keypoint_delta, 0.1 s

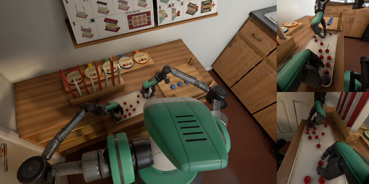R 144 901 495, 3 90 -44, -100 0 -6, 13, tips 15 28 124, 15 67 126, 6 44 74, -10 41 66, -22 39 60. L -31 898 350, 48 82 -31, -54 0 -84, 13, tips 15 -27 124, 15 -67 125, 6 -44 74, -10 -40 66, -22 -39 60. Base. Camera 923, 8 86 50, 100 -9 0

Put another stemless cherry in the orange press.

R500503499492500499507500500t500505500i501494500m500500499r500500500l500500500 L502504499502500503498500496t500500500i500505500m500500500r500500500l501500499 B500500500
